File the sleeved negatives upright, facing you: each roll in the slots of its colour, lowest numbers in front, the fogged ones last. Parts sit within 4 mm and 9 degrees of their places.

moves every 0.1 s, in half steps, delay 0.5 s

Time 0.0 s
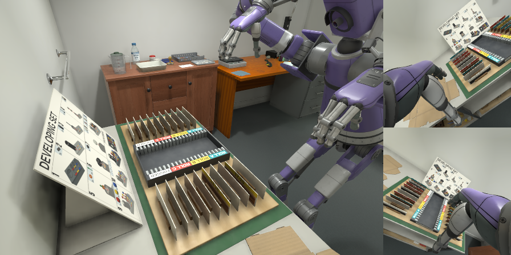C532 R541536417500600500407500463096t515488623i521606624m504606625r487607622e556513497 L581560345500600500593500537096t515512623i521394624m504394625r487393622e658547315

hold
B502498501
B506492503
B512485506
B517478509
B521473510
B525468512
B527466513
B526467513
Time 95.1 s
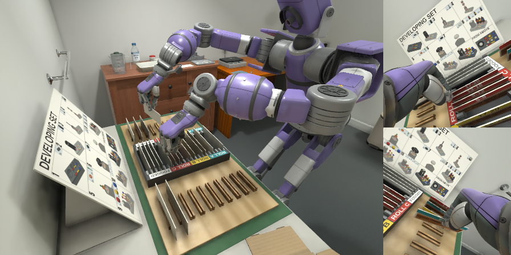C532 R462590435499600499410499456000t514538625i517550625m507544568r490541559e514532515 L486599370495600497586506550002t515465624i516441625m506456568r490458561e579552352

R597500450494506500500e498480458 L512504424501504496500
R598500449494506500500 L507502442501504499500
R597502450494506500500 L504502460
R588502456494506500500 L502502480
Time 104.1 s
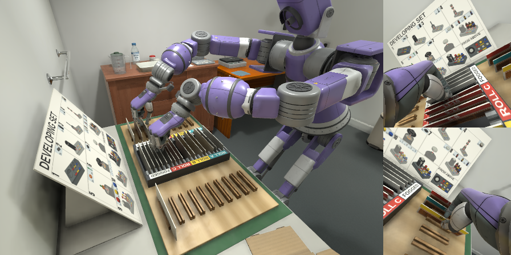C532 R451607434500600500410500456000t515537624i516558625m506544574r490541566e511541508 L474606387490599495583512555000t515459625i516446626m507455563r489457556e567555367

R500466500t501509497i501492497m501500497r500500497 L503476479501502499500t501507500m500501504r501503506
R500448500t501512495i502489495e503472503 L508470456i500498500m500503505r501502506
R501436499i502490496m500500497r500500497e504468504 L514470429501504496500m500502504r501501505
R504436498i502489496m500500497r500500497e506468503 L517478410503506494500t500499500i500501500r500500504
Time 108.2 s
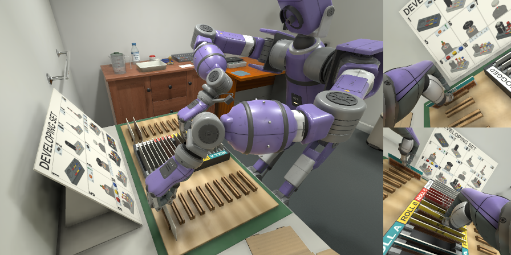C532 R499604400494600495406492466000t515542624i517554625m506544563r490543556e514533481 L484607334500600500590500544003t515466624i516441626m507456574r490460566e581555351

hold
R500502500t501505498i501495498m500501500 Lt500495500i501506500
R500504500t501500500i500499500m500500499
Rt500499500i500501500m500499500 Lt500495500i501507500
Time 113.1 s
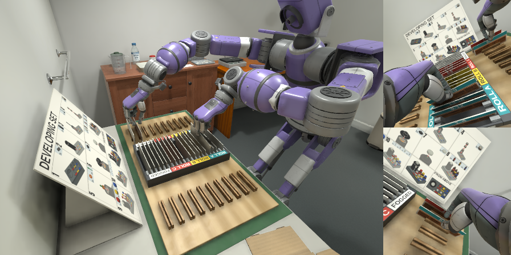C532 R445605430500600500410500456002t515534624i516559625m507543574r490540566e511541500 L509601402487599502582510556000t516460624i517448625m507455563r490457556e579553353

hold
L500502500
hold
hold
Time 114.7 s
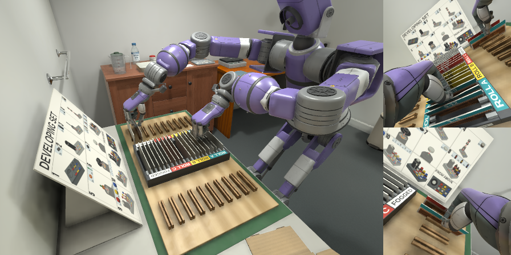C532 R445607430500600500410500456000t515538624i516555626m507543574r490540566e511542500 L508606404491599494583511555000t516462624i517447626m507455563r490457556e575553357

R500436500t501513495i501493497m500500497r500500497e503468503 L532452450501504499500t499500500m500500501
R504440498m500500497r500500497e506466503 L541456437503504497500t499498500i499498500m500500502r500502505e563470449
R520448493t502510497i502490496m500500497 L550464427501504496500m500501507r500501505e578474444
R540464488499502499500m500500497r500500497 L551472422501506496500t499499501m500501505r500501505e587482446
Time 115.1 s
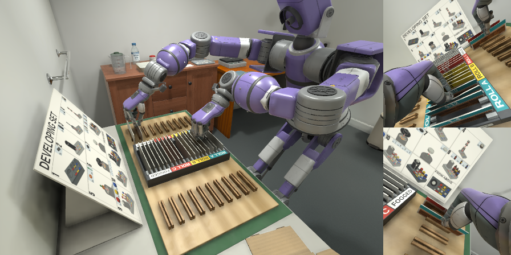C532 R445606430500600500410500456000t515539625i517552626m507543574r490540566e511542500 L508605403491599494583510555000t516465624i517444625m507455563r490457556e575553357

R564482483497504500500 L551476422501506496500i499499500m500502505r500501505e590488452
R582496478497504500500m500500497r500501497 L551476422503506494500m500501504r500501505e596488457
R595498473497504500500 L553474421503506494500
R603500470494506500500 L553474418501506496500
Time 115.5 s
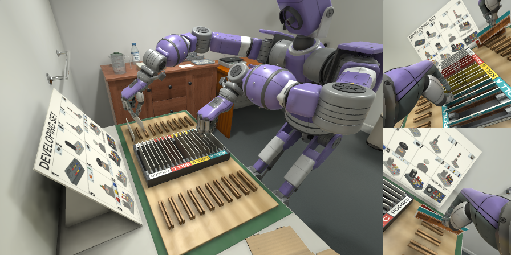C532 R445594430500600500410500456000t515541624i516552625m507543570r490540562e512536501 L514596394492600496584509554003t516466624i517442626m507455564r490458557e584548348

R605504471496506499500m500501498r500501498 L551478420503504497500m500499502
R609500469496506499500 L551476420503504497500
R609500469496506499500 L549478425501506496500
R607500468496506499500e503484473 L544480434501506496500m499500501
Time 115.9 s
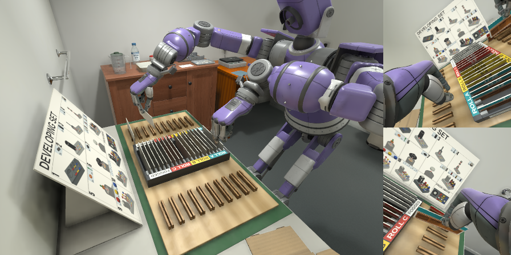C532 R457589427499600498409499458000t515540624i517552625m507544567r490541559e513530505 L525590378495600497586506550002t515465625i516440626m507457570r490459564e603545338

R605500468497504500500e505476462 L533484452
R602502471497504500500 L522490466
R598500473496506499500 L510494483501500499500
R588502475496506499500
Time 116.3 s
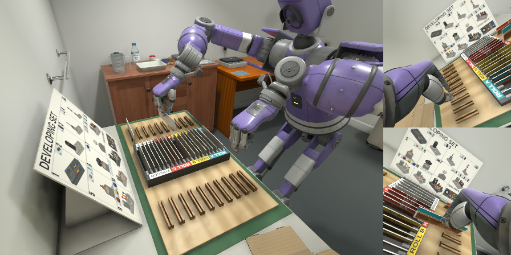C532 R479589420499600495408497462000t515540624i517552625m507544564r490542556e514527506 L537585361497600499588503547002t515465625i516440626m507457573r490459566e624544333

R564502480
R545502487e506490470
R522500493 L500500500
hold
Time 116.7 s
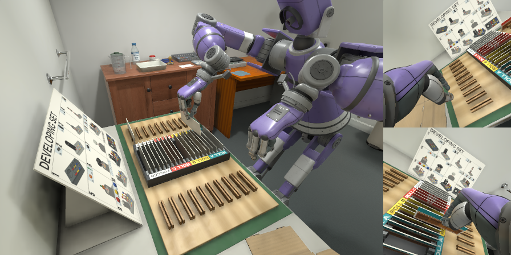C532 R502589414497600492406495465000t515540624i517552625m507545564r490542556e515523499 L544581350499600500590501545002t515465625i516440626m506457574r490459566e636545333

hold
hold
R499512501496502504500
R501522501495504509500
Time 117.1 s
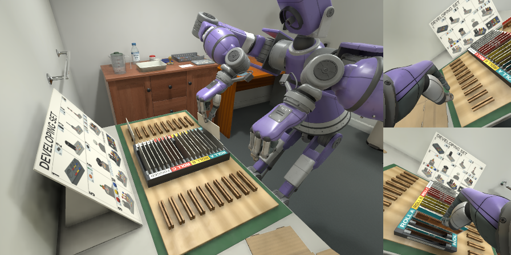C532 R516589409497599490405494468000t515540624i517552625m507545564r490542556e515522491 L544581349500600500590500545002t515465625i516440626m506457574r490459566e637545333

R504530501495504509500
R501532501496502507500
R501532501
R500528500
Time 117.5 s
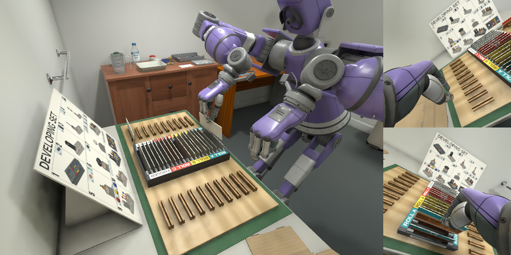C532 R517589409497599490405494468000t515540624i517552625m507545564r490542556e516522490 L544581349500600500590500545002t515465625i516440626m506457574r490459566e637545333

R497522503e498508496
R496518507
R497516506t503510496i501490496m500501499r500501500
R500518500501500501500
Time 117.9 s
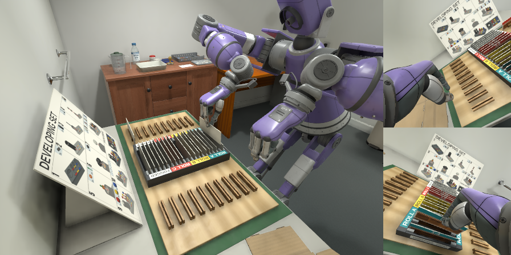C532 R517595409492599486405488470000t515540624i517552625m507545564r490542556e515525488 L545581349500600500590500545002t515465625i516440626m506457574r490459566e637545333

R503518494507500504500
R505520491512500505500
R505518491509500505500
R503514494507500504500
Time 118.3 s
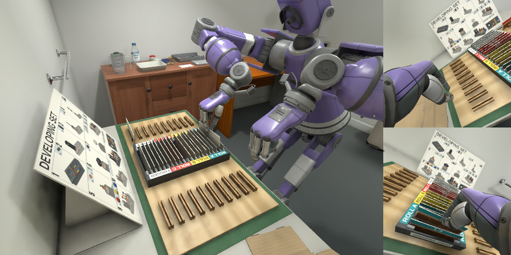C532 R517599410491599486405487470000t515540624i517552625m507545564r490542556e514527487 L544581349500600500590500545002t515465625i516440626m506457574r490459566e637545333

hold
hold
hold
R500502500t501505498i501495498
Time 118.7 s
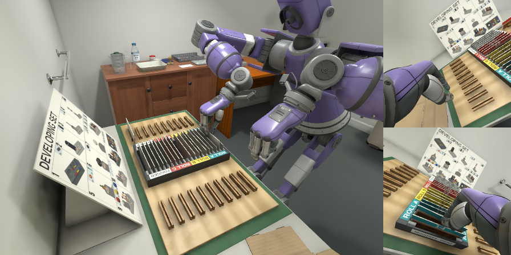C532 R517603409489599491406487470000t516540624i517552625m507546563r490543556e514529483 L544581349500600500590500545002t515465625i516440626m506457574r490459566e637545333

R500504500t501500500i500499500
Rt500499500i500501500
Rt500498500i500501500
Rt500498500i500502500
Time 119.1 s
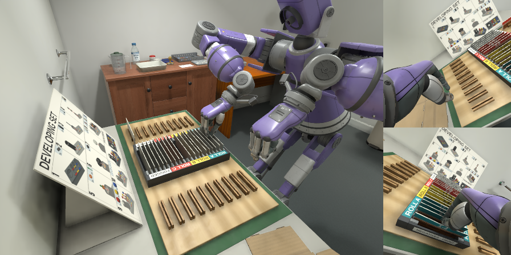C532 R518605409487599494406486469000t516540624i517552625m507546563r490543556e515530480 L544581349500600500590500545002t515465625i516440626m506457574r490459566e637545333

Rt500497500i499503500
R500494500t500496500i499504499
R497488500t501496500i500503500
R480476504i500502500e502482515
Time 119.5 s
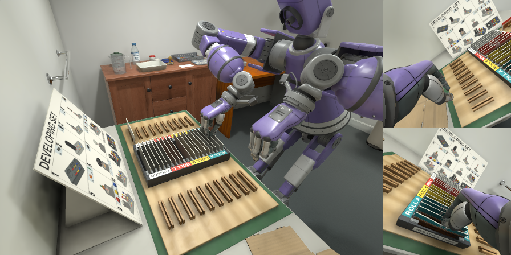C532 R518606409487599494406486469000t515539624i516554626m507546563r490543556e515530480 L544581349500600500590500545002t515465625i516440626m506457574r490459566e637545333

R462470509501498499500t500499500e500478533
R438470514503498497500t500501500e495480553
R420476519501496496500i499502500m500498504r500498504e496490558
R406488520501496496500m500497505r500499505e494498560 Le500494500
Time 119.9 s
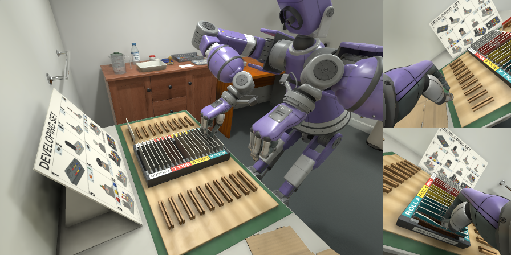C532 R518605409487599494406486469000t515537623i516556625m507546563r490543556e515530480 L544581349500600500590500545002t515465625i516440626m506457574r490459566e637545333

R402498522501494496500t499499501m500499505r500499505e495506550
R399502522503494497500m500500503r500499506
R396504525503494497500m500500502
R399504525501496496500m500500502r500499504
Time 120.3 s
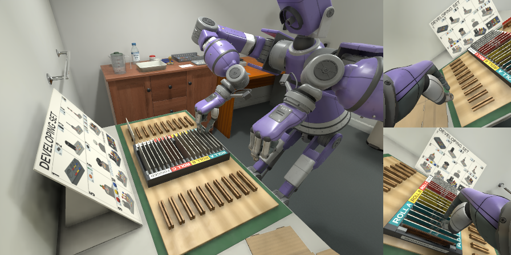C532 R510600410489599495406487468002t516535623i516557625m507546563r490543556e514526486 L545581349500600500590500545002t515465625i516440626m506457574r490459566e637545333

R398502523501496496500m499500502
R399502522503494497500m499500502e497512506
R399502522503494497500m500500502e497512494
R402502522503496497500m500500502
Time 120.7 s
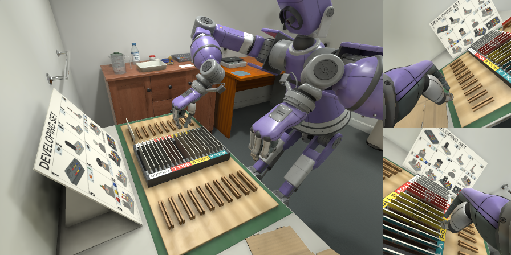C532 R490599415492600496407491464002t515534624i516559625m507543568r490541562e513527497 L544581349500600500590500545002t515465625i516440626m506457574r490459566e637544333

R401504523503496497500m500500502
R405502522503494497500m500500502
R419502518
R438502514501496499500
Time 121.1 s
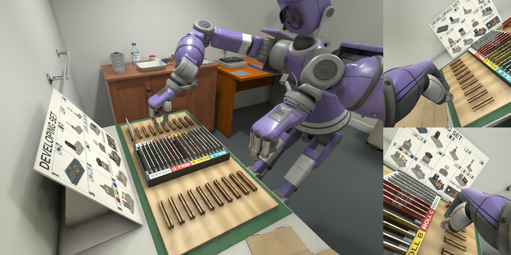C532 R468599420496600497408495461003t515534625i516559625m506543570r490540566e513531501 L544581349500600500590500545002t515465625i516440626m506457574r490459566e637544333

R458502511
R476500505
hold
hold
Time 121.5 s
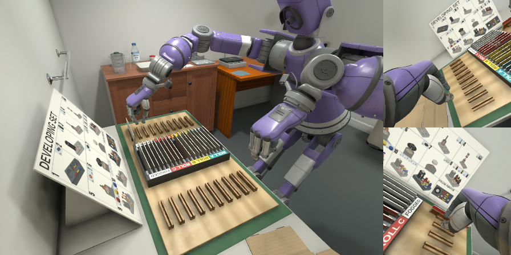C532 R448600425499600499410499457003t515534625i516559625m506543573r490540566e511536497 L544581349500600500589500545002t515465625i516440626m506457574r490459566e637544333

hold
R500510500
R500522500
R500528500
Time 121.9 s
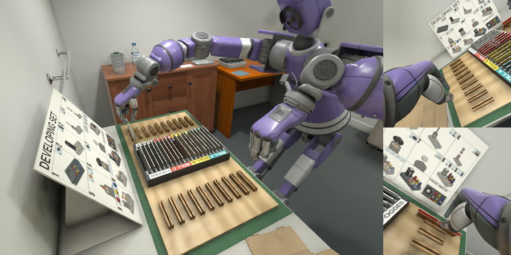C532 R438600427500600500410500456003t515534625i516559625m506543574r490540566e511541492 L544581349500600500590500545002t515465625i516440626m506457574r490459566e637544333

R500528500
R500522500
R500514500
Re501496499
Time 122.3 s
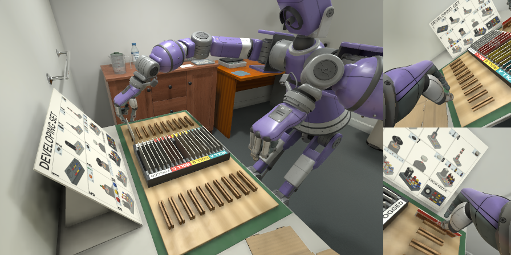C532 R438601427500600500410500456003t515534625i516559625m506543574r490540566e511541492 L544581349500600500590500545002t515465625i516440626m506457574r490459566e637544333

hold
R501500499
hold
Rt500503500i500498500
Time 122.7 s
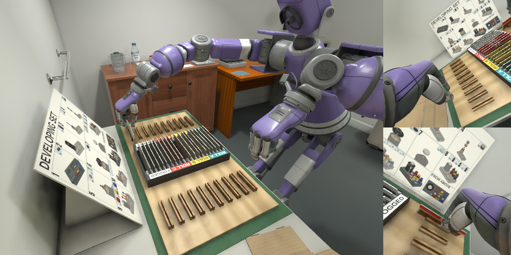C532 R438606427500600500410500456003t515534625i516559625m506543574r490540566e511544492 L544581349500600500590500545002t515465625i516440626m506457574r490459566e637544333

Rt500506500i501496500
hold
Rt500505500i501496500
Rt500505500i500496500
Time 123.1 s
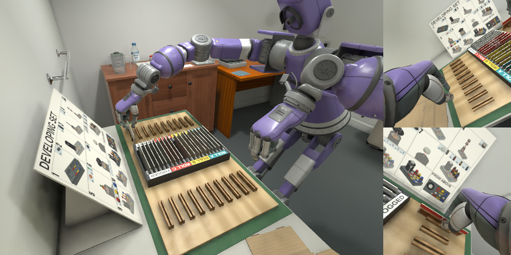C532 R438607427500600500410500456003t515534625i516559625m506543574r490540566e511544491 L544581349500600500590500545002t515465625i516440626m506457574r490459566e637544333

Ri500496500
Rt500504499i500497499
Rt501508497i501493497m500500499r500500498
Rt501512495i502489495m500500497r500500497
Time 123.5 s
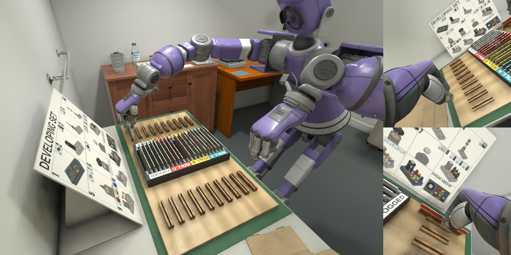C532 R438607427500600500410500456000t515539625i517556625m506543574r490540566e511544491 L544581349500600500590500545002t515465625i516440626m506457574r490459566e637544333

hold
Rt501512496i502489496m500500497r500500497
Rm500500497r500500497
Rm500500497
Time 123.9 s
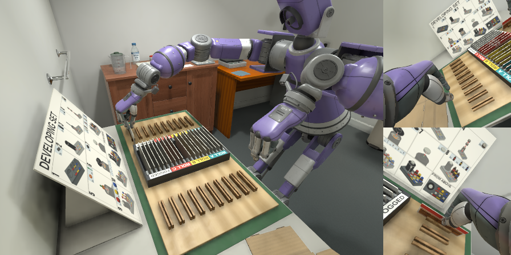C532 R438607427500600500410500456000t515541625i516555626m506543574r490540566e511544491 L545581349500600500590500545002t515465625i516440626m506457574r490459566e637544333

Rt501511496m500500497r500500497
R500498500
R500492500m500500497r500501497
R500484500
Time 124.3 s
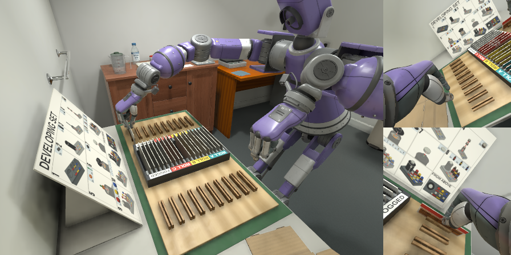C532 R438607427500600500410500456000t515542624i516554625m506543570r490540562e511544491 L544581349500600500590500545002t515465625i516440626m506457574r490459566e637544333

R500466500
R500448500m500501498r500501499
R500438500
R504436498
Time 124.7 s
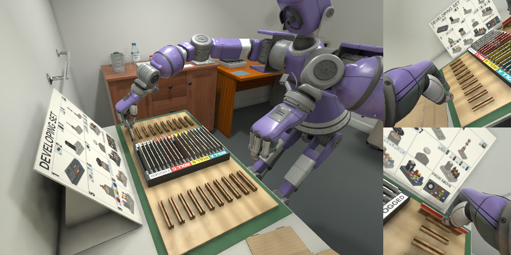C532 R438607427500600500410500456000t515542624i516554625m507543567r490540559e511544491 L544581349500600500590500545002t515465625i516440626m506457574r490459566e637544333

R517452491m500501499r500501499
R533464479497502500500e508466510
R554480468496504502500e505462510
R569494460496506502500
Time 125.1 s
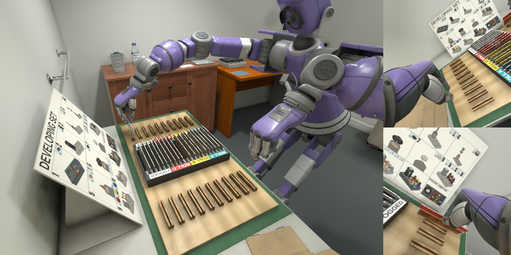C532 R438597427500600500410500456000t515542624i516554625m507544564r490542557e511539492 L544581349500600500590500545002t515465625i516440626m506457574r490459566e637544333

R583502451494508500500
R587502446494508500500
R589500443494506500500e508474480
R591500445494506500500
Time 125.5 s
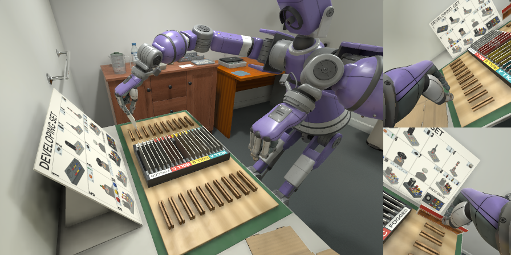C532 R443589424499600499410499457000t515542624i516554625m507545563r490543556e512534494 L544581349500600500590500545002t515465625i516440626m506457574r490459566e637544333

R589500446494508500500
R589500446494508500500
R581502449494506500500e510486463
R572502457496506502500e512482463
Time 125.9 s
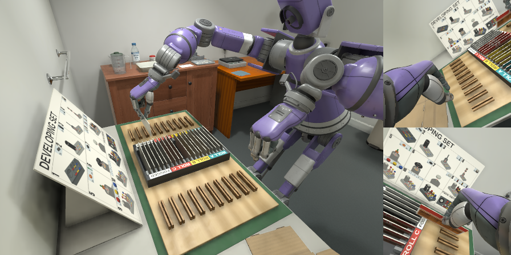C532 R462589412498600494408496462000t515542624i516554625m507545563r490543556e514527493 L544581349500600500590500545002t515465625i516440626m506457574r490459566e637544333

R555500466497504500500
R538500475497502500500
R519500488
hold
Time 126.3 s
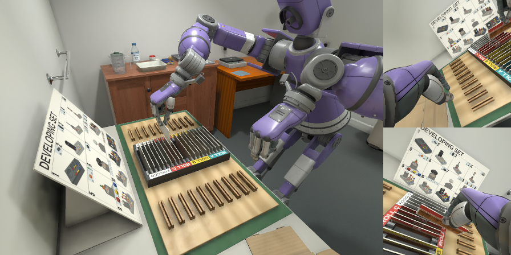C532 R479589402497600491406494466000t515542624i516554625m507545563r490543556e515524488 L544581349500600500590500545002t515465625i516440626m506457574r490459566e637544333

R500500500
hold
R500502500
R500512500501494499500
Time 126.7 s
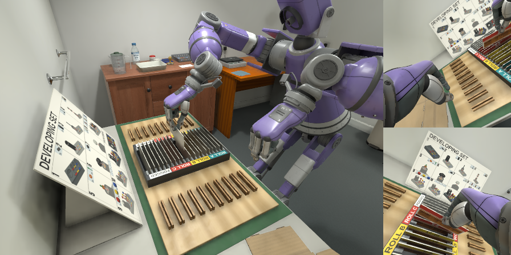C532 R489589395495599489405492469000t515542624i516554625m507545563r490543556e517522482 L545581349500600500590500545002t515465625i516440626m506457574r490459566e637544333

R500522500503490497500
R500530500501490499500
R501532501501492499500
R501532501
R499526501
R497524503
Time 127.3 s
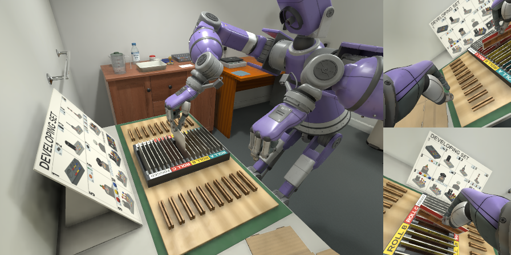C532 R489591395497599489406493466000t515542624i516554625m507545563r490543556e516523482 L545581349500600500590500545002t515465625i516440626m506457574r490459566e637544333

R497518506
R497516506e500500500
R499518501501500501500
R503518494507500504500
